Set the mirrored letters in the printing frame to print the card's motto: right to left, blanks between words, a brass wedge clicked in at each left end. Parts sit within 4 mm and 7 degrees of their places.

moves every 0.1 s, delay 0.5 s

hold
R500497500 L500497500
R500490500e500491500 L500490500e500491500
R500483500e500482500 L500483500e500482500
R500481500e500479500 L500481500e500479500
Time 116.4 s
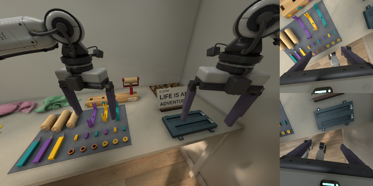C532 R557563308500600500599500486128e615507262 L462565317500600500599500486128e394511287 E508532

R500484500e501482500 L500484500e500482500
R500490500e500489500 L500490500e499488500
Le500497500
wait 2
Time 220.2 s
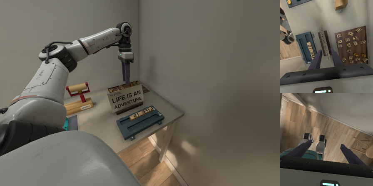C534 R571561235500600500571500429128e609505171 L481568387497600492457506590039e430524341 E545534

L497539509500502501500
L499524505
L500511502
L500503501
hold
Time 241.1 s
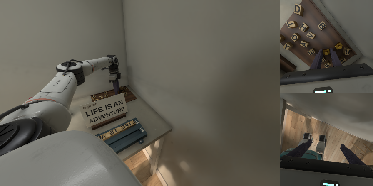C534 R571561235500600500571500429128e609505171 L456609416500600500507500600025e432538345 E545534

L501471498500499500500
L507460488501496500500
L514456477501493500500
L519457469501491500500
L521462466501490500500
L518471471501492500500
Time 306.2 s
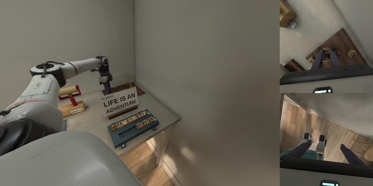C534 R571561235500600500571500429128e609505171 L441609407499600500499500600027e416538337 E545534

L524462464497536501500
L525465464497535501500
L523472468498530501500
L520480472498525501500e501487498
L518484474498523501500e501483498
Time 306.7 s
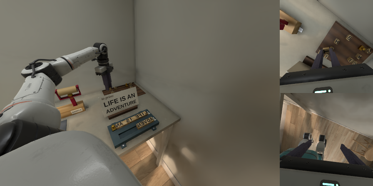C534 R571561235500600500571500429128e609505171 L447588399499600499536501593027e413536335 E545534

L523487466498527501500e501485498
L529494458499532502500e501491499
L531505456499535502500e502497501
L531516456498536501500e503499502
L530525458498536501500e503498502
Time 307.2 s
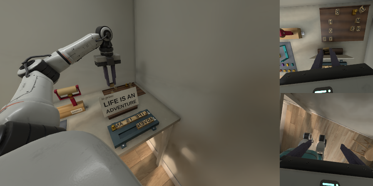C534 R571561235500600500571500429128e609505171 L459571381496600498582504557027e412533334 E545534

L529530460499536501500
L528534461499536501500
L528535462500535501500
L528536463500535500500
L527536464500536500500e522489509
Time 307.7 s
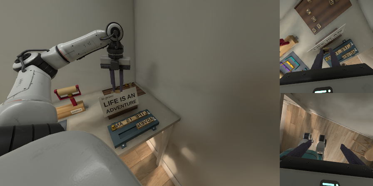C534 R571561235500600500571500429128e609505171 L474571359492600501600508499027e413528334 E545534

L522533472500529500500
L514527482499519499500
L508518491499510499500
L503508497
hold
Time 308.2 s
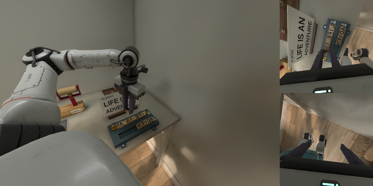C534 R571561235500600500571500429128e609505171 L489589338491599508576512436027e421525338 E545534

L500501500
hold
hold
L499509501
L499516502e499512503
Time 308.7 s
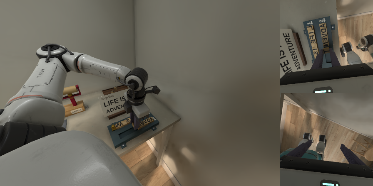C534 R571561235500600500571500429128e609505171 L496601329493599510551512415027e428523341 E545534

L501512499e501512504
L502506497499500499500e501504501
L501505499495500496500
L500505500490500493500
L502505501492500495500
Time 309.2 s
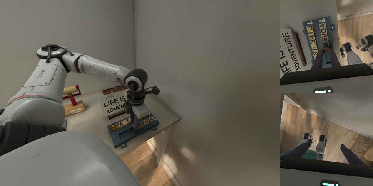C534 R571561235500600500571500429128e609505171 L496602330493599510551512415027e428524341 E545534

L504503503
hold
hold
hold
L500501500500500500510
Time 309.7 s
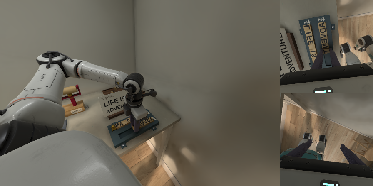C534 R571560235500600500571500429128e609505171 L496607330499600503552503414027e423530340 E545534

L500501500499500500509
hold
L500501500500500500500
hold
hold
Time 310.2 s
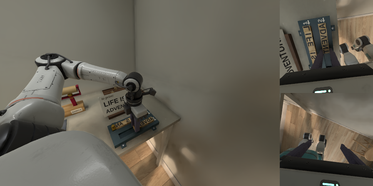C534 R571560235500600500571500429128e609505171 L497608330500600501552500414027e423530340 E545534

L500494500
L500484500
L500478500500500500503
L500478500
L500484500
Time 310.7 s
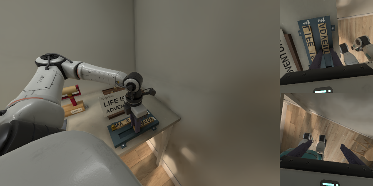C534 R571560235500600500571500429128e609505171 L497608330500600500552500414036e423530340 E545534

hold
L500499500
hold
hold
hold
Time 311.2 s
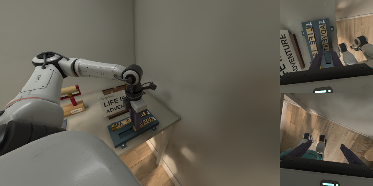C534 R571560235500600500571500429128e609505171 L497599330500600500552500414039e422529339 E545534

hold
B505500500
B517500500
B533500500
B544500501
B547500501
B540500500
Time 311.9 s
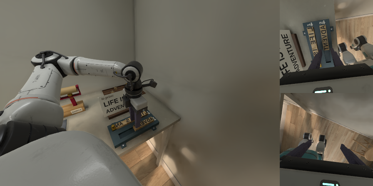C534 R571560235500600500571500429128e609505171 L497598330500600500552500414039e422528339 E545534

B527500500
hold
hold
L499499499
hold
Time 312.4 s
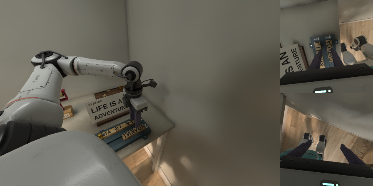C534 R571560235500600500571500429128e607505169 L497598330500600500552500414039e420528337 E545534

hold
hold
L499498501
L497491509501498499500
L495482519502495498500
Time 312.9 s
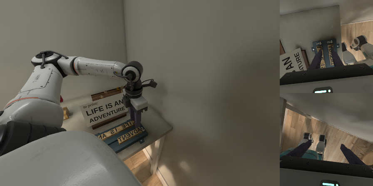C534 R571560235500600500571500429128e609505171 L497598330500600500552500414039e423528339 E545534

L492472529503493497500
L489465537503492497500
L487462541504491497500
L486464542505490497500
L486469545505490497500
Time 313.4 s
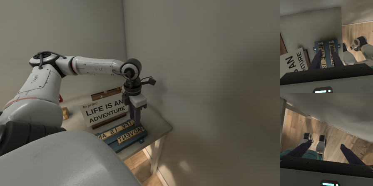C534 R571560235500600500571500429128e609505171 L496595333501600501554500416039e421529339 E545534

L485475549505491497500
L484485553505491497500
L483496555505490497500
L482507555506490498500e497502498
L482514554506490498500
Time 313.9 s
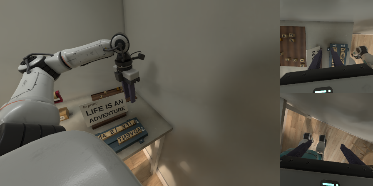C534 R571560235500600500571500429128e609505171 L489576355507599509567502426039e414531335 E545534

L483517554507490498500
L483521553507490498500
L484523552506491498500
L484524552506491498500
L483524552507490499500
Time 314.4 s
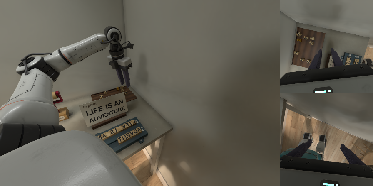C534 R571560235500600500571500429128e609505171 L480572384510598518580503440039e413531334 E545534

L483524552507490499500e514496508
L484523551507491499500e518496510
L485522548507491499500e521498511
L489522536505493500500
L494518523504496500500
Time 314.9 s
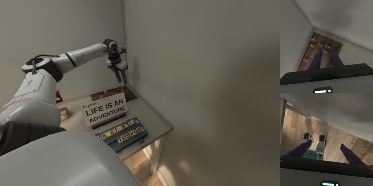C534 R571560235500600500571500429128e609505171 L470583413510595530590505456039e415533336 E545534

L498511511
L500504503
hold
L500501500
hold
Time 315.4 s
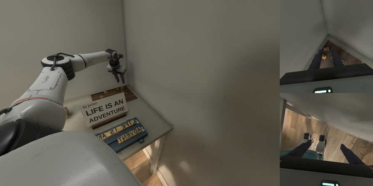C534 R571560235500600500571500429128e609505171 L462596436505592539596507471039e426532341 E545534

hold
L501500500
hold
L501501500
L500510500
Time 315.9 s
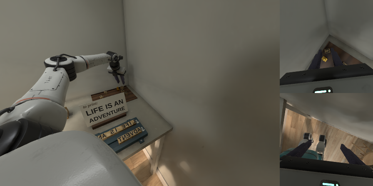C534 R571560235500600500571500429128e609505171 L461598438505591541596507472039e427533342 E545534

L500519500500499500500
L500522499
L501518500
L500512500
L500507500500500500461
L500503500
hold
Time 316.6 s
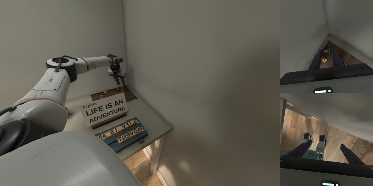C534 R571560235500600500571500429128e609505171 L461603438505591541596507473039e427534342 E545534

hold
hold
hold
hold
hold
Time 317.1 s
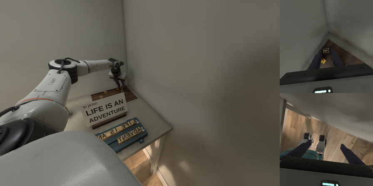C534 R571560235500600500571500429128e609505171 L462608438505591541596507473039e428536343 E545534

L500486500
L502471497500501500500
L512466482500505501500
L522469466500510501500
L529475457500512501500
L531482454500511501500
L526488461500509501500
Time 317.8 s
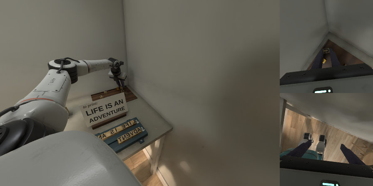C534 R571560235500600500571500429128e609505171 L462606438505591541596507473027e427535342 E545534

L518492472499506501500
L510497486499503501500
hold
hold
hold
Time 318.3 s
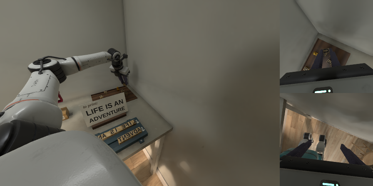C534 R571560235500600500571500429128e609505171 L474590420510590541590510457027e417534337 E545534

B499500500
B493500500
B482500500
B469500500
B457500500
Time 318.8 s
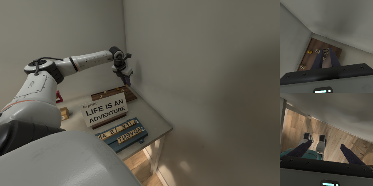C534 R571560235500600500571500429128e609505171 L479588413511591540587510452027e415534336 E545534

L499499499 B449500500
B443500500
B439500500
B439500500
B441500500
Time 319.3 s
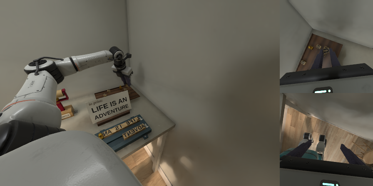C534 R571560235500600500571500429128e610505173 L479588413511591540587511452027e417534338 E545534

B446500499
B454500499
B464500500
B476500500
B488500500
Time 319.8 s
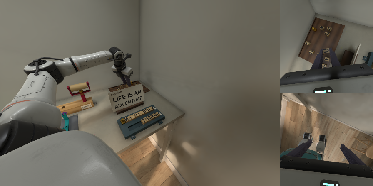C534 R571560235500600500571500429128e611505174 L479588413511591540587510452027e418535339 E545534

hold
hold
hold
hold
hold
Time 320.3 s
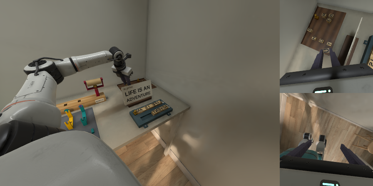C534 R571560235500600500571500429128e609505172 L479588413511591541587510452027e415535336 E545534

hold
L503486496500502500500
L506470492500505501500
L510456487500507501500
L514451480500509501500
L523465467501510501500
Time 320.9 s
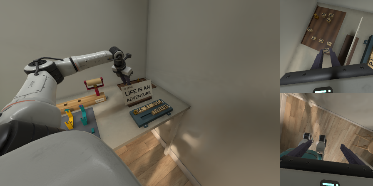C534 R571560235500600500571500429128e609505171 L479588413511591540587510452027e415534336 E545534

L531485455501510501500
L534501451500510501500
L534511451500510501500e503496501
L533523453500510501500e503496501
L531531455500510501500
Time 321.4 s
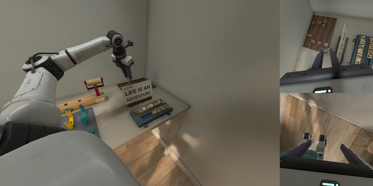C534 R571560235500600500571500429128e609505171 L483571407515591539582511444027e416531336 E545534

L529537457500510500500
L528540459500510500500
L527541461500510500500
L525539463500509500500
L518533472500507500500
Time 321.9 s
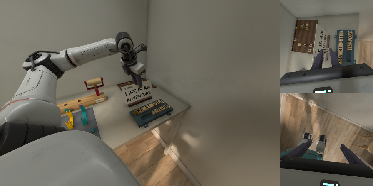C534 R571560235500600500571500429128e609505171 L503573379520590538568516428027e417529337 E545534

L511525483500505500500
L505514492e506498502
L502505498
L500501501
hold
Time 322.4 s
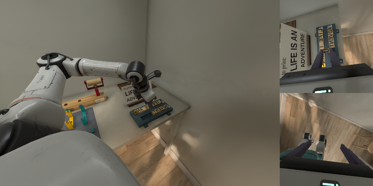C534 R571560235500600500571500429128e609505171 L517595357525590535554517418027e424530340 E545534

hold
hold
hold
hold
hold
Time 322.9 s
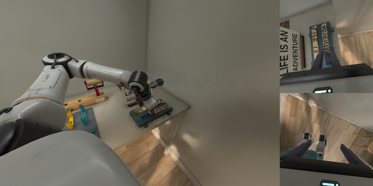C534 R571560235500600500571500429128e609505171 L519600354527590535551517416027e428530342 E545534

L501499500
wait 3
L499509502
L499516502
L501513499
L502506496499501500500
L501505498494501497500
L500507501489500494500
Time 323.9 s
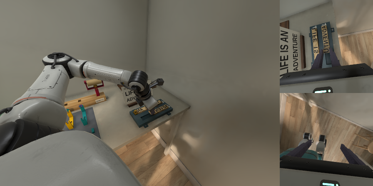C534 R571560235500600500571500429128e609505171 L519600354527590535552517416027e428530342 E545534

L501505502492500495500
L503502503
L503501503
hold
hold
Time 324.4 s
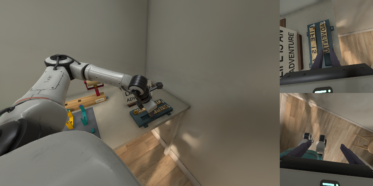C534 R571560235500600500571500429128e609505171 L520605354528591531551513415027e427532342 E545534

L500501501500500500510
L500501501500500500509
hold
hold
hold
